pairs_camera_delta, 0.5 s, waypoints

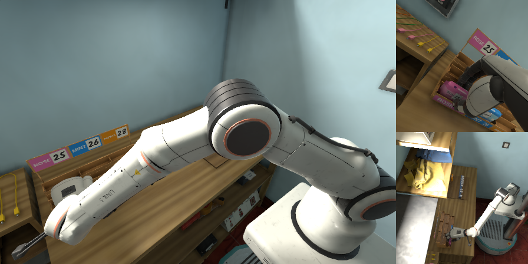R -425 267 637, -22 63 75, -60 -69 40, 29, tips 21 42 177, 34 91 178, 9 92 178, -14 57 90, -31 57 80. Base. Camera 1493, 4 -81 -59

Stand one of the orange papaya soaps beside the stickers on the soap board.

position x=+11 y=-48 z=-40 rotation rx=-2.4 ry=-0.5 rz=-3.1 grip=+6 thumb thumb_x=+0 thumb_y=-3 thumb_z=+0 index index_x=+0 index_y=+3 index_z=+0 middle middle_x=+0 middle_y=+3 middle_z=+0 ring ring_x=+0 ring_y=+0 ring_z=+4 little little_x=+1 little_y=-1 little_z=+4 | base forward=+0 left=+0 turn_left=+0.0
